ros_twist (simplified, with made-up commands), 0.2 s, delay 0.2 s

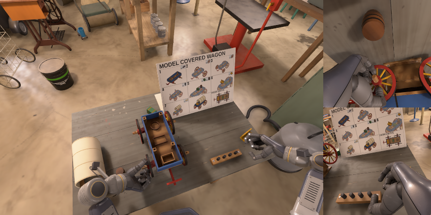R 400 -293 68, 6 76 -64, 100 -9 -1, 20, tips 17 22 107, 17 71 108, 7 43 75, -10 40 66, -22 39 59. L 394 129 68, 52 -85 -8, 26 6 96, 19, tips 16 -22 107, 17 -71 108, 6 -43 71, -10 -41 61, -22 -39 56. Base. Camera 204 122 731, 57 -10 -81, -16 -99 2

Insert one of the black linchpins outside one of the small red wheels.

right_twist: {linear: {x: 0.000, y: 0.000, z: 0.000}, angular: {x: 0.00, y: 0.00, z: 0.00}}
right_gripper: {position: 0.020}
right_thumb: {thumb_x: 0.000, thumb_y: 0.000, thumb_z: 0.000}
right_index: {index_x: 0.000, index_y: 0.000, index_z: 0.000}
right_middle: {middle_x: 0.000, middle_y: 0.000, middle_z: 0.000}
right_ring: {ring_x: 0.000, ring_y: 0.000, ring_z: 0.000}
right_little: {little_x: 0.000, little_y: 0.000, little_z: 0.000}
left_twist: {linear: {x: -0.019, y: 0.104, z: 0.019}, angular: {x: 0.00, y: 0.00, z: 0.00}}
left_gripper: {position: 0.019}
left_thumb: {thumb_x: 0.000, thumb_y: 0.000, thumb_z: 0.000}
left_index: {index_x: 0.000, index_y: 0.000, index_z: 0.000}
left_middle: {middle_x: 0.000, middle_y: 0.000, middle_z: 0.000}
left_ring: {ring_x: 0.000, ring_y: 0.001, ring_z: 0.006}
left_little: {little_x: 0.000, little_y: 0.000, little_z: 0.000}
cmd_vel: {linear: {x: 0.000, y: 0.000}, angular: {z: 0.00}}
